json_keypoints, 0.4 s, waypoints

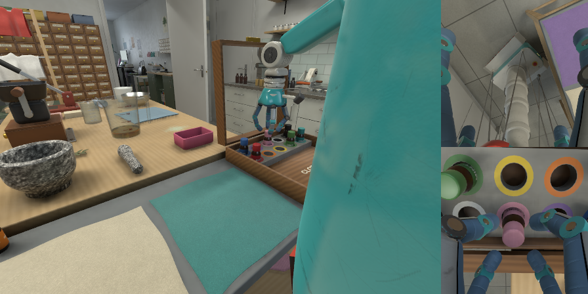R 293 -684 948, 0 0 -100, 91 42 0, 42, tips 0 -28 124, 28 0 124, 0 27 123, -28 0 123. L 323 327 1169, 0 1 -100, 100 -1 0, 126, tips 0 73 123, 73 0 123, 0 -73 123, -73 0 123. Base. Head -60 24. Camera 123 -80 1151, 46 -79 -41, -86 -51 0
{"right": {"points": [292.7, -684.6, 1067.7, 265.1, -697.4, 947.6, 321.3, -671.3, 947.9], "thumb": [0.0, -28.1, 123.5], "index": [27.6, 0.0, 123.5], "middle": [0.0, 27.3, 123.2], "ring": [-27.5, 0.0, 123.2]}, "left": {"points": [322.9, 325.8, 1288.7, 396.0, 325.9, 1168.7, 249.9, 328.0, 1168.7], "thumb": [0.0, 72.7, 123.1], "index": [72.8, 0.0, 123.1], "middle": [0.0, -72.8, 123.1], "ring": [-72.8, 0.0, 123.1]}, "base": [0.0, 0.0, 0.000], "head": [-1.041, 0.420]}

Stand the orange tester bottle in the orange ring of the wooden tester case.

{"right": {"points": [304.2, -625.7, 1098.1, 276.6, -637.1, 977.7, 333.2, -610.7, 978.4], "index": [27.8, 0.0, 123.5], "middle": [0.0, 28.1, 123.2], "ring": [-27.4, 0.0, 123.2]}, "left": {"points": [323.0, 326.1, 1288.6, 396.1, 326.2, 1168.6, 250.0, 328.2, 1168.6]}}
